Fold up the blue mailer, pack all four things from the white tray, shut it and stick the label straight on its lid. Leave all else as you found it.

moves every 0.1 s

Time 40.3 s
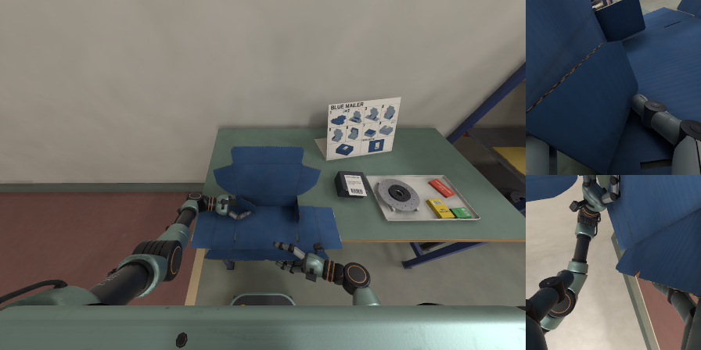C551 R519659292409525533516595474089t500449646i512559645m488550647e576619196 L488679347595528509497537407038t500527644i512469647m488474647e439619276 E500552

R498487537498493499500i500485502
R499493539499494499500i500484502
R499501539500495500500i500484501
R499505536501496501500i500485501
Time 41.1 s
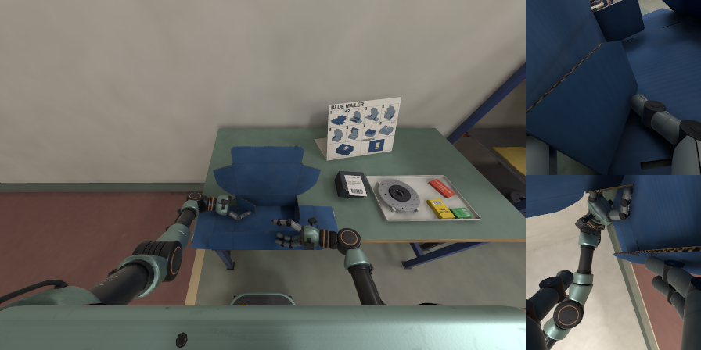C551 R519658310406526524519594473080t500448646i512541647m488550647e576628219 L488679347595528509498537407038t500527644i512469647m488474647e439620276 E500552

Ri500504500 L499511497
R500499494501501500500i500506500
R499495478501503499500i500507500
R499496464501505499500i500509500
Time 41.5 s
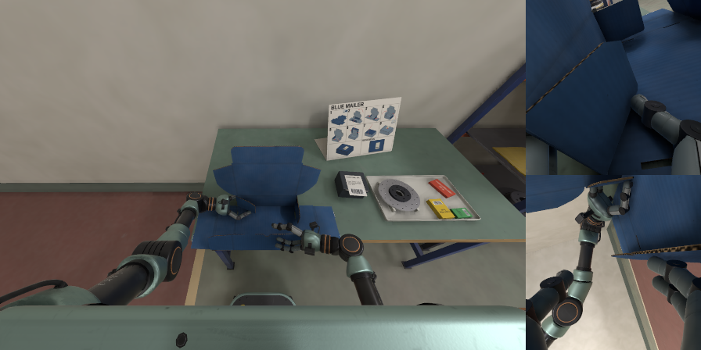C551 R519657303407527527519594473082t500448646i512544647m488550647e576626213 L488679346596528509497537407038t500527644i512469647m488474647e439619275 E500552

R500502457502506501500i500509499
R505510461503508501500i500507499
R515518468503510499500i500503500
R525519480501510495500i500499500
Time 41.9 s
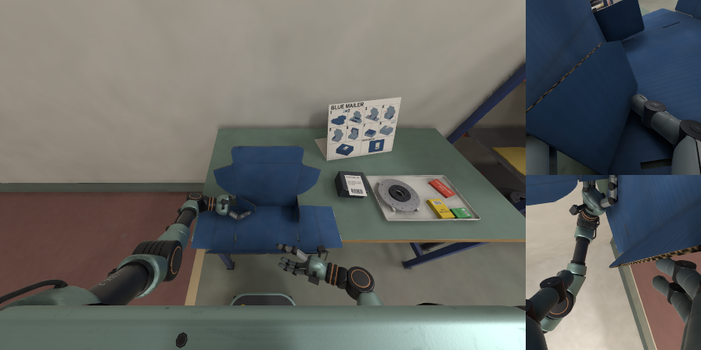C551 R524662289412527540517595474085t500449646i512552646m488550647e579617194 L488679347596528509498537407038t500527644i512469647m488474647e439619276 E500552

R534515491497508489500
R539511500494506486500
R540509503492505485500
R539508504492504484500
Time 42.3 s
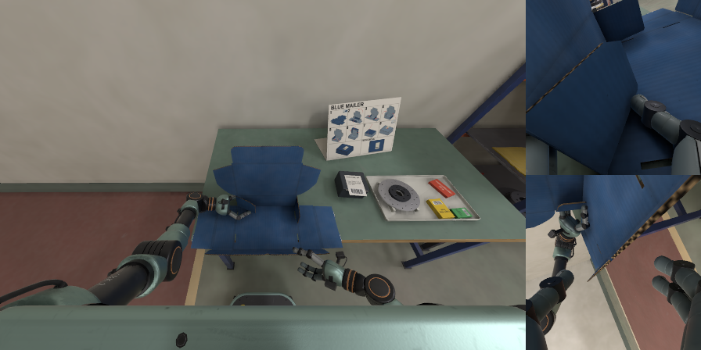C551 R540667288423548543534587464084t500449646i512550646m488550647e596609191 L488679346596528509497537407038t500527644i512469647m488474647e439619276 E500552

R535505507493503484500
R527500512495501485500
R516492520498498487500
R504486526502494491500
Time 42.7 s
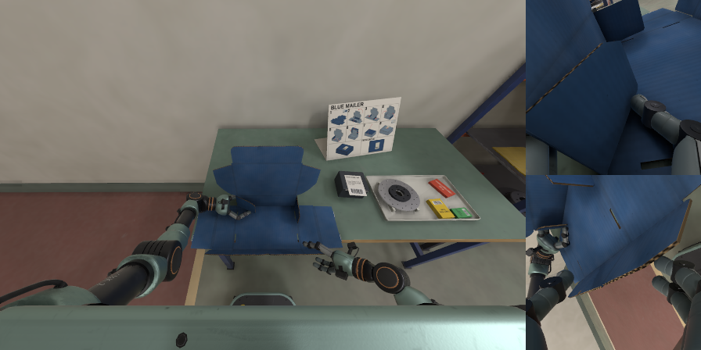C551 R550666294434564540551577461084t500449646i512550646m488550647e610604197 L488679346596528509497537407038t500527644i512469647m488474647e439619276 E500552

R496484528504491494500
R490483529505489495500
R485483528505488495500
R480485525504488496500
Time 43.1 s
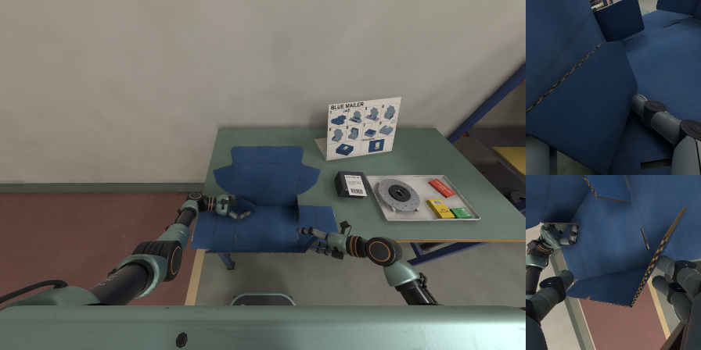C551 R545659305433566534562575476085t500449646i512552646m488550647e605614208 L488679346595528509497537407038t500527644i512469647m488474647e439619276 E500552

R475488521502489498500
R471493515499491500500i500497501
R468498506497496502500m500498500
R467504498494500504500
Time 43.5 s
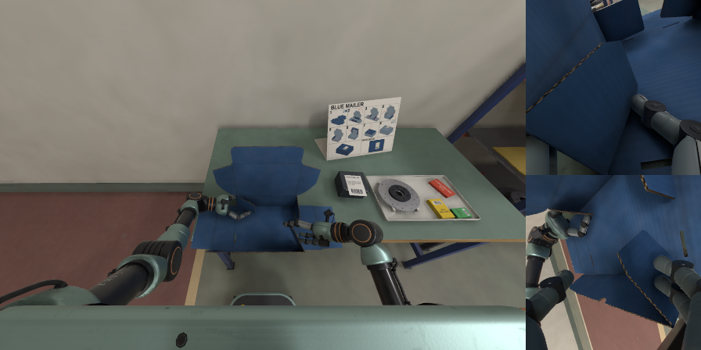C551 R533657309430566526563575480085t500449646i512550647m488552646e586625216 L488679346596528509497537407038t500527644i512469647m488474647e439619275 E500552

R470510490492503506500i500500499
R474514485491504507500m500497501
R478518482491504507500i500501500
R484516484493503506500
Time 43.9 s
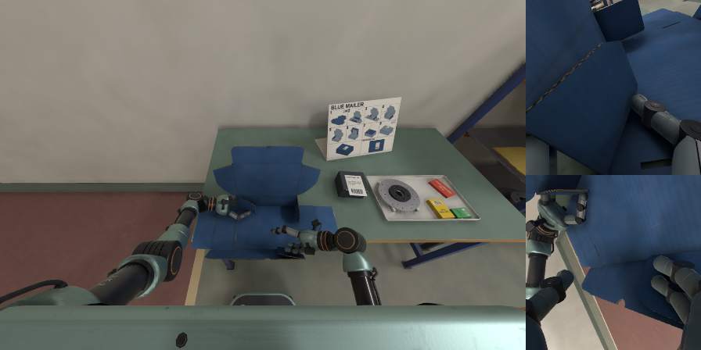C551 R522663303425562522555577468084t500449646i512550646m488548647e570627212 L488679346596528509497537407038t500527644i512469647m488474647e439619276 E500552

R492509492496502503500
Rm500501500
hold
Rm500502500
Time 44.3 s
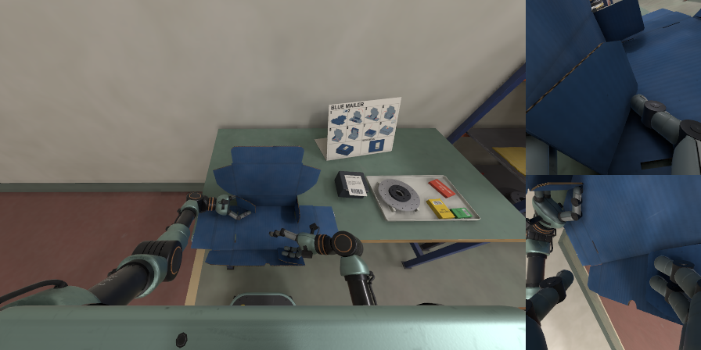C551 R521664301424562521553577465083t500449646i512550647m488547647e567626210 L488679346596528509497537407038t500527644i512469647m488474647e439619276 E500552

R505496506502498499500t500493500i500507500m500511499
R516488517505496496500t500492500i500508500m500514499 L499511497504500502500
R527483524508495493500m500514499 L499511497505500502500
R535483522510494493500m500509499 L499511497505500503500
